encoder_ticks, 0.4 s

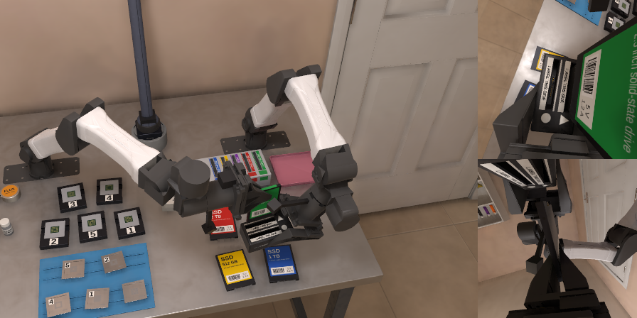R joints 39 51 47 1 29 -6, 459 207 231, -17 98 -7, -99 -17 3, 6. L joints -7 33 76 79 57 92, 463 216 112, -5 -55 -83, -98 -14 15, 60. Camera 1187 -56 1109, -68 19 -71, 22 97 4
2488,2627,2580,2058,2380,1983,6,1974,2424,2909,2948,2699,3095,60

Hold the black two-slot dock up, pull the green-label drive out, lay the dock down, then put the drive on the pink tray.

2488,2619,2573,2029,2380,1980,0,1974,2429,2905,2949,2726,3094,50
